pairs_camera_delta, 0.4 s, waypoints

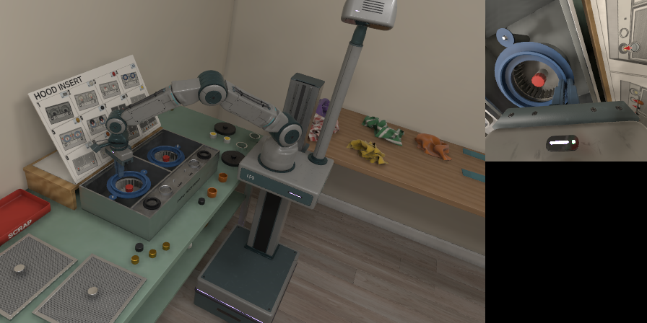R -474 44 1410, -16 82 56, -75 -47 47, 5. Base. Camera 1834, 16 -82 -56

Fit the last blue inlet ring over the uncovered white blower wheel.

position x=-1 y=+8 z=+6 rotation rx=-0.1 ry=+0.0 rz=-0.1 grip=-5 | base forward=+0 left=+0 turn_left=+0.1
